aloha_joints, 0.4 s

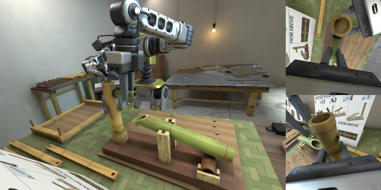R joints 76 -12 -87 58 -152 34 54, 587 251 173, 67 62 -41, 68 -73 -1, 39. L joints 96 40 -81 56 93 -98 110, 577 314 228, 6 -13 -99, -100 -6 -5, 19. Torso joints 391. Base. Camera 873 560 358, -79 -51 -35, -50 86 -12
[1.675, 0.694, -1.412, 0.969, 1.621, -1.712, 1.924, 0.18, 1.332, -0.206, -1.519, 1.009, -2.652, 0.586, 0.945, 0.35, 0.391, 0.000, 0.000, 0.000]

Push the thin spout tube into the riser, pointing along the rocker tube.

[1.672, 0.695, -1.406, 0.966, 1.628, -1.710, 1.922, 0.33, 1.333, -0.209, -1.522, 1.009, -2.657, 0.591, 0.945, 0.56, 0.391, 0.000, 0.000, 0.000]
